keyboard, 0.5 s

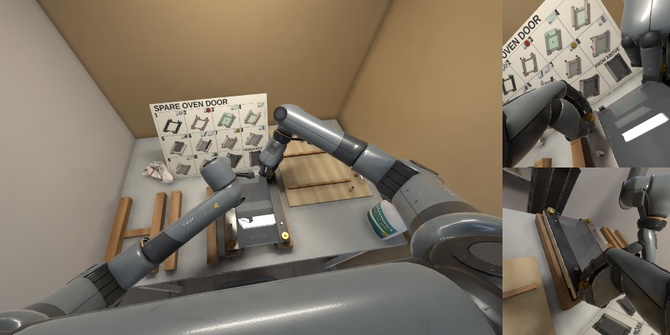R 75 609 403, 1 100 0, -70 0 -71, 13, tips 16 32 123, 25 62 125, 6 61 124, -13 40 60. L -90 607 378, 0 100 0, 18 0 -98, 13, tips 17 -32 123, 25 -62 124, 6 -60 124, -13 -41 62. Base. Camera 658, 0 82 57, 100 0 0

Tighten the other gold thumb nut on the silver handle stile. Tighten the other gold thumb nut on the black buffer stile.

R> s1 e58 x12 thumb 1 1 0 middle 0 1 1 ring 0 1 -2 L> a1 e58 x13 thumb 0 -4 -1 index 0 2 -1 middle 0 3 -2 ring 0 -1 -3
